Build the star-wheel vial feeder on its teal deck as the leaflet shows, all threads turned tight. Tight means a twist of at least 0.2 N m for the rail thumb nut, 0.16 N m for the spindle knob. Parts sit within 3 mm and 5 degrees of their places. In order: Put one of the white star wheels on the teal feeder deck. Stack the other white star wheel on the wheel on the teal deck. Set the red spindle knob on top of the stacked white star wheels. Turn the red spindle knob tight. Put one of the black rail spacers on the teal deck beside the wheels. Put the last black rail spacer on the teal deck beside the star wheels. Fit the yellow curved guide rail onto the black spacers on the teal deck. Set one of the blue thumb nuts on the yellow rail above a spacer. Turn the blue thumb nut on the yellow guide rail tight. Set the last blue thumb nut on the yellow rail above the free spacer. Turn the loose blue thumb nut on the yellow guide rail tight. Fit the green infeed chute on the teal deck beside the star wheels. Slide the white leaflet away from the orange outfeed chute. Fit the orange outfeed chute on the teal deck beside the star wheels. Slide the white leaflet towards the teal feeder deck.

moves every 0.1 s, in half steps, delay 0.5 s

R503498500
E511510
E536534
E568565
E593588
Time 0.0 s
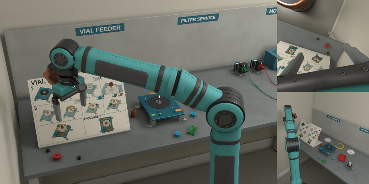C531 R448678505500600500441500419110

E598593
E580575
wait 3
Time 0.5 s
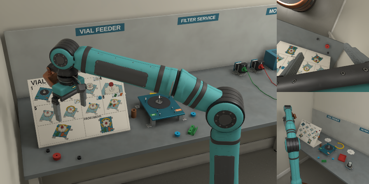C531 R447678505500600500441500419110

hold
hold
hold
hold
R505480506501500502500
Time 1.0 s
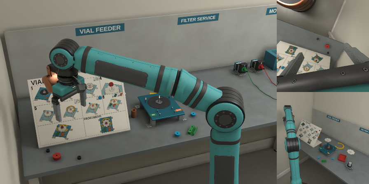C531 R447678505500600500441500419110

R510464517502502506500
R522444546506504518500
R535432578511506529500
R547430613519508546500
R554432637527510555500
R559438652532514558500
R564440658533516555500
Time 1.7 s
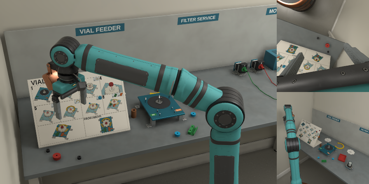C531 R448675507499600501440500420110

R568444661531518542500
R574446660529518528500
R576448659522520513500
R580450657518520502500
R581450657513520496500
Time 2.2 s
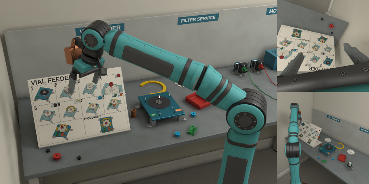C531 R457662530469594515437492423110

R581452656510518493500
R581450655505518491500
R580452655502518491500
R581452653501516493500
R581454653502516494500
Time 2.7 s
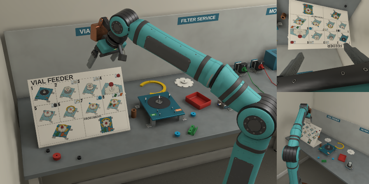C531 R470652561459585534429493430110

R580456650506514499500
R575462646509512502500
R567478629509510504500
R555492608509508504500
R540512576
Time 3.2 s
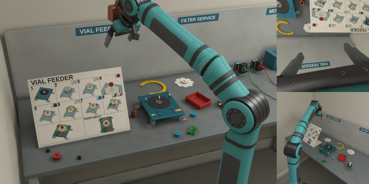C531 R486643591467585540421498438110

R525522546506504502500
R513520521
hold
hold
hold
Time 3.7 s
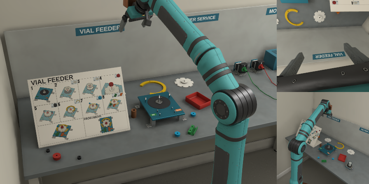C531 R499638617468583546417499444110

hold
hold
hold
R501496496
R502494494
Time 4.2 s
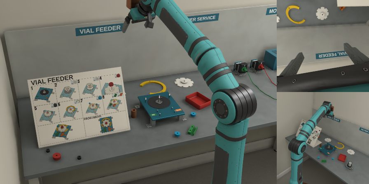C531 R501641622469582548416500445110

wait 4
R510508507500498500500
R521522516
R538546532500494500500
R556566547500490500460
R571586560498486499460
R580600570498482499462
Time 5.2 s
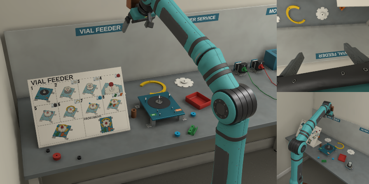C531 R501641621469582548416500445110

R585610574498480499500
R587614577498476499500
R587614576498476499500
R588612576498474499500
R588614576500472497500
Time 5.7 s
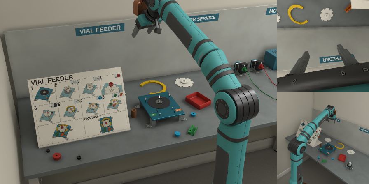C531 R510652629466582546420500440065

R588614574500472497500
R588614574500470497500
R588612575500472497500
R588612576500470497500
R586612576500472497500
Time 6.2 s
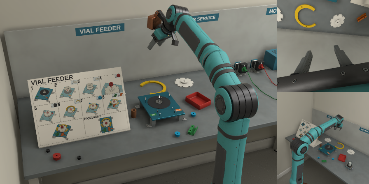C531 R527675645460583538431499428060

R587612574501472497500
R587614574498472497500
R589614574498474496500
R587614575498476496500
R582612570498478496500
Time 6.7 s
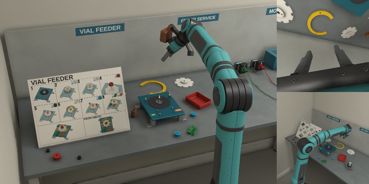C531 R544698660454584529447500415060

R576610562499482498500
R562602549499484498500
R547590539499488498500
R529570524
R517552514499496498500
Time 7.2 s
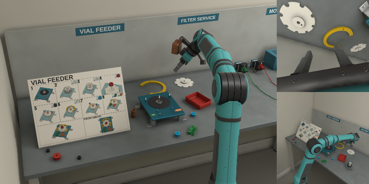C531 R561721676451585520463500407060

R509530503
R504512499500498500500
R501502498
hold
hold
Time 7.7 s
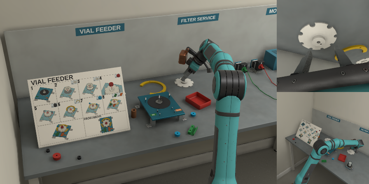C531 R571740685450586514472500404060

hold
R499498498
R498500501500498500500
R497504503500496500500
R497508505
R499512502500496500500
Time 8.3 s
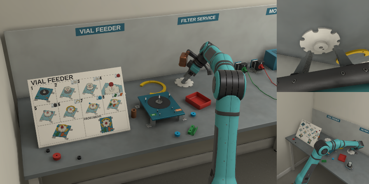C531 R572743686450586514473500404060

R500512500
R499510498
hold
hold
hold
R501496498500500500467
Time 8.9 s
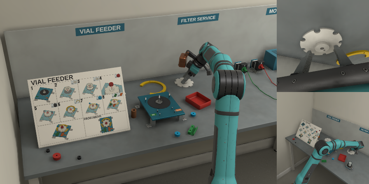C531 R571745687450586513475500403060

hold
hold
hold
hold
hold
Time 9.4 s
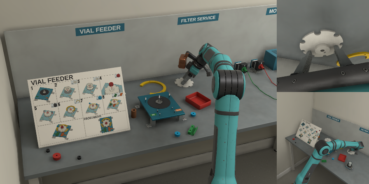C531 R571746687450586512475500403059

R499478496502504500500
R496458493502510500500
R485434475502530500500
R473424455502552499500
R463428436503572501500
R459436428503582501500
R459450424503586501500
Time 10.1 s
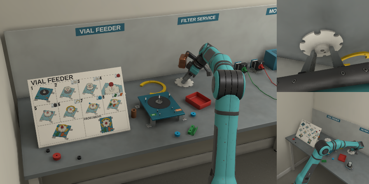C531 R571745687450586513475500403036

R461460427503588501500
R464468431504588502500
R466470434503586503500
R469472436503584502500
R471474436501582503500
